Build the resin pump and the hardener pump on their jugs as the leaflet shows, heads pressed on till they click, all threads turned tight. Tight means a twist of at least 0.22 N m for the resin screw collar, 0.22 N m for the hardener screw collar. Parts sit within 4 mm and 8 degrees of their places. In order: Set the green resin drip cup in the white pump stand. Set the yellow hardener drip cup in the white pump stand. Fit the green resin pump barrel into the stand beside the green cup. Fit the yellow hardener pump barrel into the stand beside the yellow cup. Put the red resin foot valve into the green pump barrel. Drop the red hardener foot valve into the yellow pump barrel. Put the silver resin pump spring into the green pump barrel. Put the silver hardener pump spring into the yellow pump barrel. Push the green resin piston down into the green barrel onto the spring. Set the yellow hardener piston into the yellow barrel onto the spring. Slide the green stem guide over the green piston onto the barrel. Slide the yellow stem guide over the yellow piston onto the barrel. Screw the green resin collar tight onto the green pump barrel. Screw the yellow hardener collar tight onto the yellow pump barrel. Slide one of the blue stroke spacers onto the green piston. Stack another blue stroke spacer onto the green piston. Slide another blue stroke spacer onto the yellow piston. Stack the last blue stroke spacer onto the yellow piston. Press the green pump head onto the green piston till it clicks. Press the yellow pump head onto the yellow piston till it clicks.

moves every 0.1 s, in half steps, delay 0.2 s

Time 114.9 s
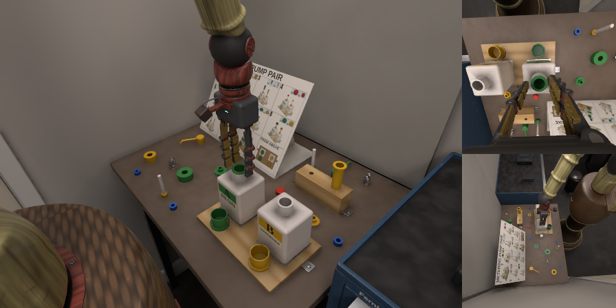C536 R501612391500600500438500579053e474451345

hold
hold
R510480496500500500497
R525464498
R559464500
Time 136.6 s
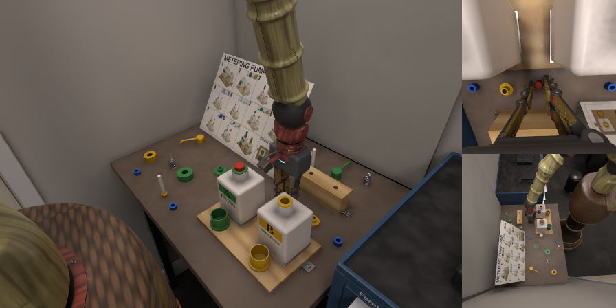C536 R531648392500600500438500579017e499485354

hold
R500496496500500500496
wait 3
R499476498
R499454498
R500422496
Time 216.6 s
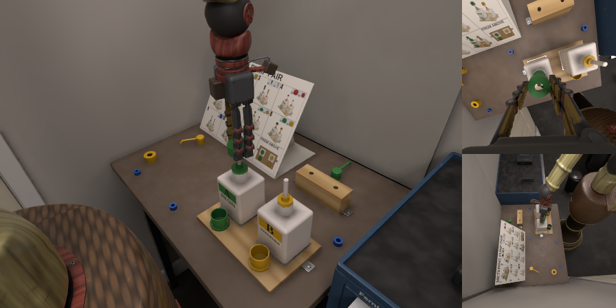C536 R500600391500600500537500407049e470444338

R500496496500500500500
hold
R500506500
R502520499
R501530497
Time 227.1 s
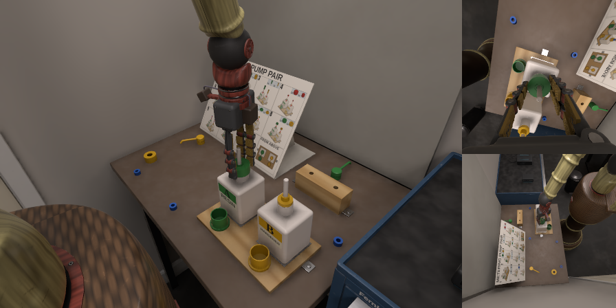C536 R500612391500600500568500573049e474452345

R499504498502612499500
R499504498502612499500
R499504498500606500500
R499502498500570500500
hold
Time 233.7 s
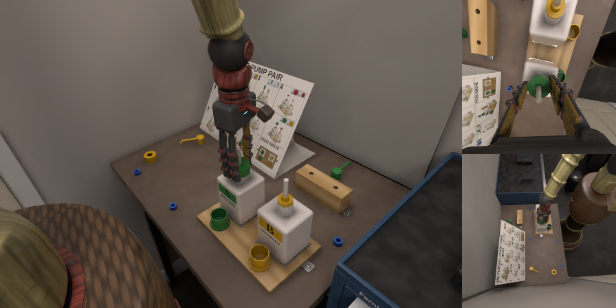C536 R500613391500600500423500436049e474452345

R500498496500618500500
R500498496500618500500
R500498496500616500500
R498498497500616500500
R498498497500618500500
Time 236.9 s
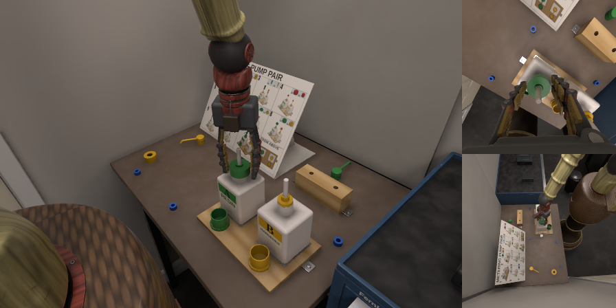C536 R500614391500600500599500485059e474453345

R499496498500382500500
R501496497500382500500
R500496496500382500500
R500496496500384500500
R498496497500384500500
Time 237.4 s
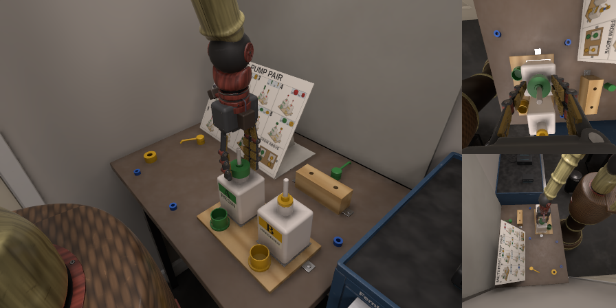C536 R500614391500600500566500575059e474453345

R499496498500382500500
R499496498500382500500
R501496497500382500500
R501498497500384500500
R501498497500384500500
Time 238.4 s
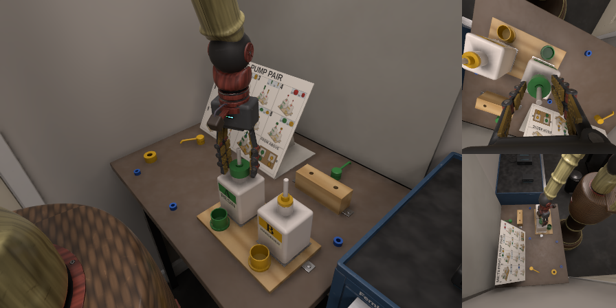C536 R500614391500600500403500525059e474453345

R499496498500384500500
R499498498500384500500
R499496498500382500500
R500498496500382500500
R498496497500382500500
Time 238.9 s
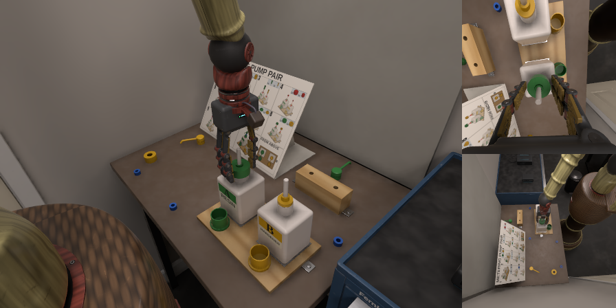C536 R500614391500600500427500431059e474453345

R498496497500384500500
R499496498500384500500
R501496497500382500500
R501498497501382502500
R498496497501406502500
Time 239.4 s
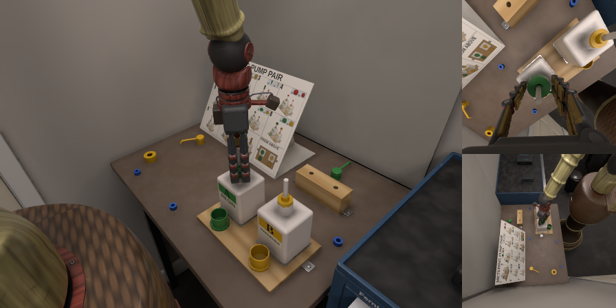C536 R500614391500600500520499402059e474453345

R498496497500450500500
R498496497
hold
R501498497502502499486
R501496497
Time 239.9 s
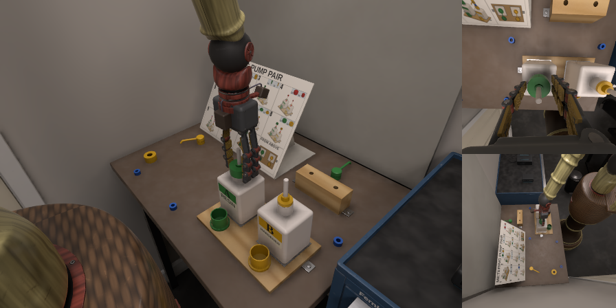C536 R500614391500600500567499426059e474453345

hold
hold
hold
hold
hold
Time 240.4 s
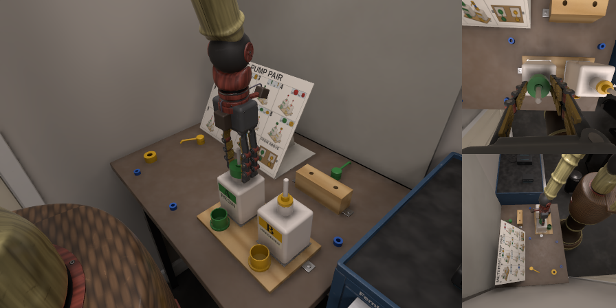C536 R500614391501600500567500426050e474453345

R500498496500500500495
R500498496500524500500
R500498496500568500500
R500498496500602500500
R500498496500616500500
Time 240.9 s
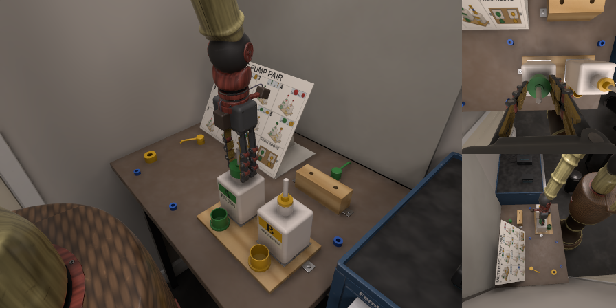C536 R500614391501600500551500414049e474453345

R500498496500618500500
R500498496500618500500
R500498496500618500500
R500498496500618500500
R500498496500618500500
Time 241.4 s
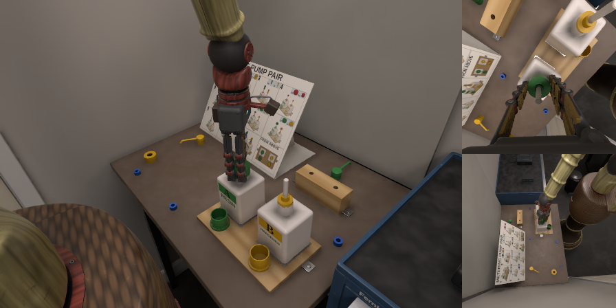C536 R500614391500600500455500411049e474453345

R500498496500618500500
R500498496500620500500
R500498496500620500500
R498498497500618500500
R498498497500618500500
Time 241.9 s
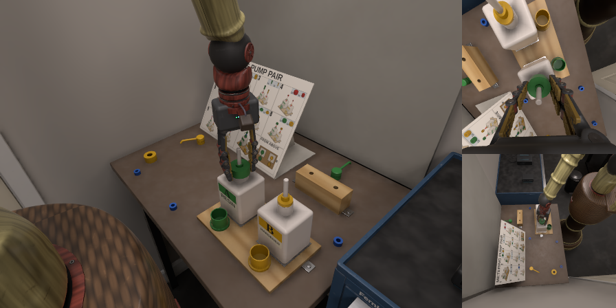C536 R500614391500600500400500492049e474453345

R498498497500618500500
R500498496500618500500
R500498496500618500500
R500498496500618500500
R500498496500618500500
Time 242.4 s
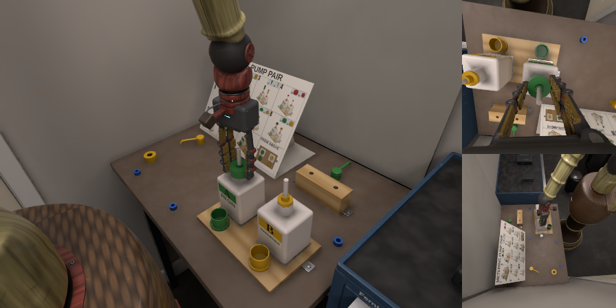C536 R500614391500600500441500581049e475453345

R500498496500616500500
R500498496500616500500
R501498497499618498500
R501498497499618498500
R501498497500618500500
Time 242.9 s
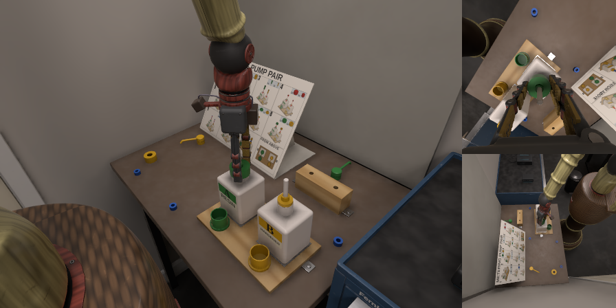C536 R500614391500600500537500593049e475453345

R501498497500618500500
R500498496500618500500
R500498496500618500500
R500498496500618500500
R500498496500592500500
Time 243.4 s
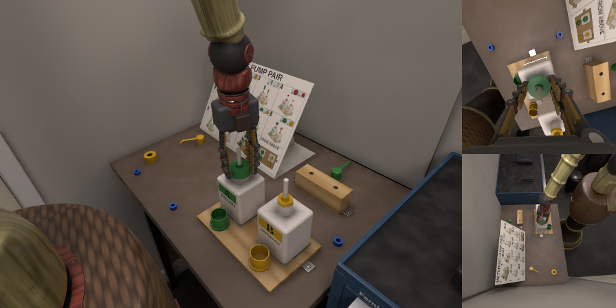C536 R500614391500600500599500517049e475453345

R500498496500550500500
hold
hold
hold
R500498496500498500510
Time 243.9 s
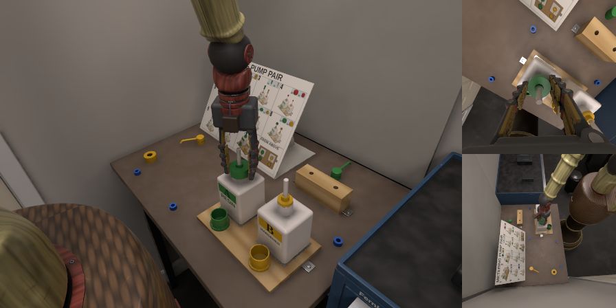C536 R500614391500600500597500474049e474453345

hold
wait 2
R500496500500500500500
hold
R497496499500476500500
R498496497500432500500
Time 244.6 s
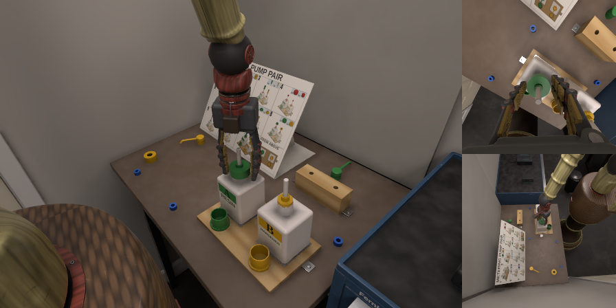C536 R500615391500600500597500474059e475453346

R500496496500398500500
R501496497500384500500
R501496497500384500500
R499496498500384500500
R498496497500384500500
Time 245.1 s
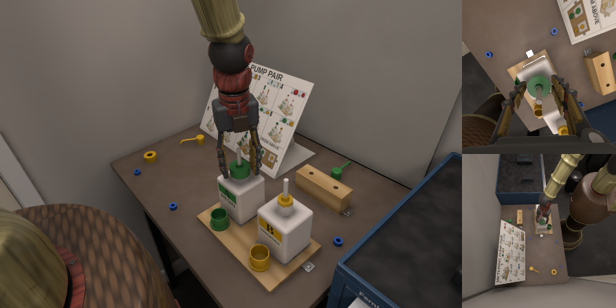C536 R500615391500600500591500542059e474453346

R498496497500382500500
R500496496500382500500
R501498497500384500500
R501498497500384500500
R499496498500384500500
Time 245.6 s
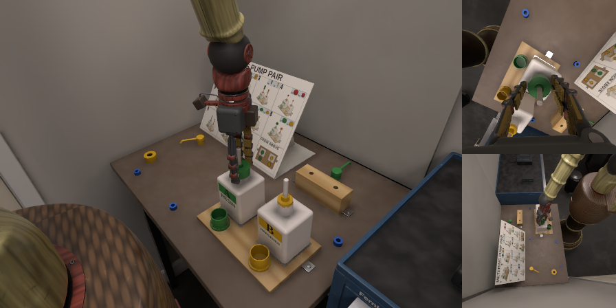C536 R500614390501600500512500599059e474453346

R499496498500384500500
R499496498500384500500
R500498496500384500500
R500496496500384500500
R500496496500384500500
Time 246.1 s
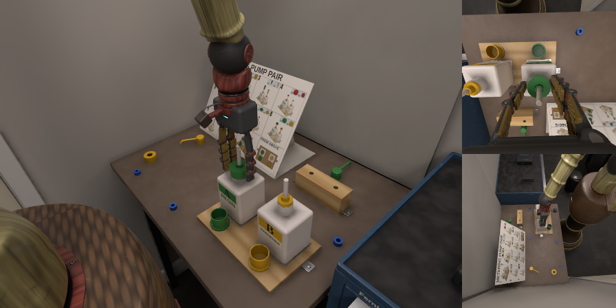C536 R500615391501600500423500563059e474453346

R499496498500382500500
R499496498500406500500
R499496498500450500500
hold
hold
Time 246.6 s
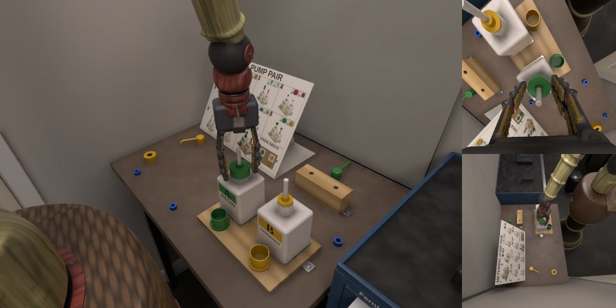C536 R500614391500600500403500478059e475453346

R498498497500502500481
hold
hold
R501496497
hold
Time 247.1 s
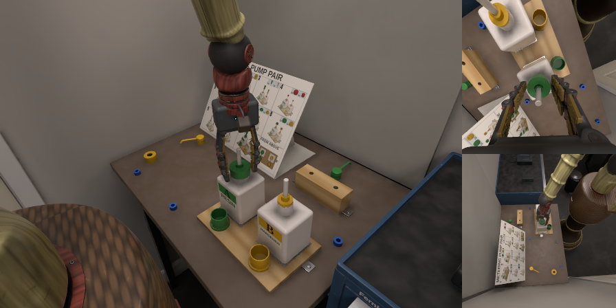C536 R500615391500600500403500476059e475453346

hold
hold
hold
hold
hold
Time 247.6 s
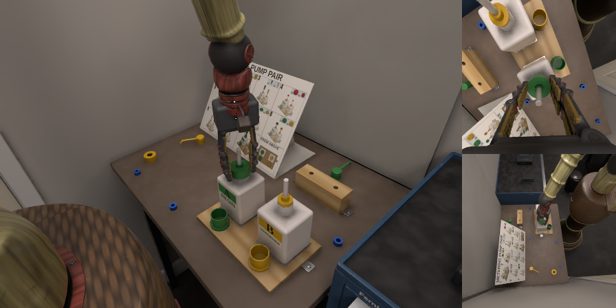C536 R500615391500600500403500476049e475453346

R498496497500524500500
R498496497500566500500
R498496497500602500500
R499496498500616500500
R499496498500618500500
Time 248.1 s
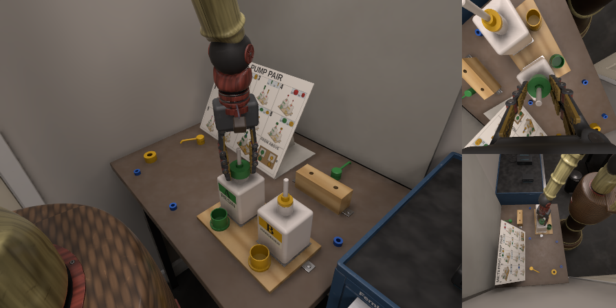C536 R500615391500600500400500505049e475453346

R501496497500618500500
R501496497500618500500
R501496497500616500500
R501496497500616500500
R501496497500618500500
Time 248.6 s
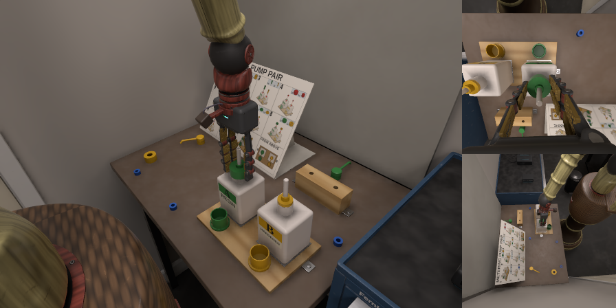C536 R500615391500600500452500588049e475453346

R501498497500618500500
R501498497500618500500
R501498497500618500500
R500498496500620500500
R500498496500600500500
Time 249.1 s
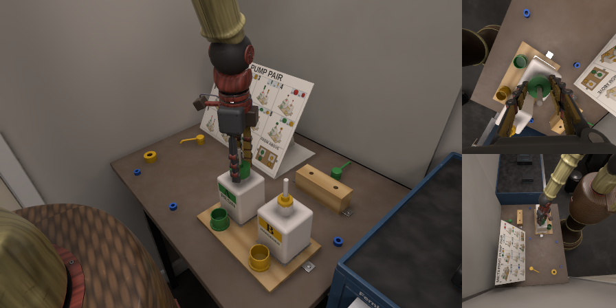C536 R500615391500600500547500588049e475453346

R501496497500556500500
hold
R500496496
R500496496501504497500
hold
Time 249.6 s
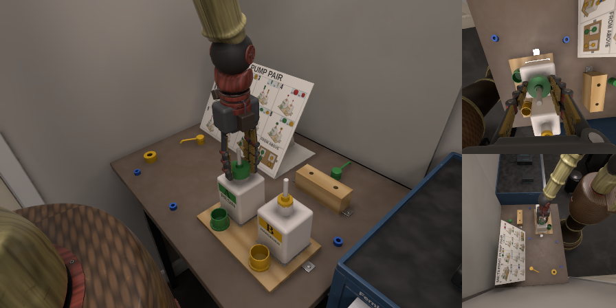C536 R500615391499600500585501552049e475453346

hold
R500496496501536497500
R500496496501564497500
R500496496500558500500
R501496497500528500500
hold
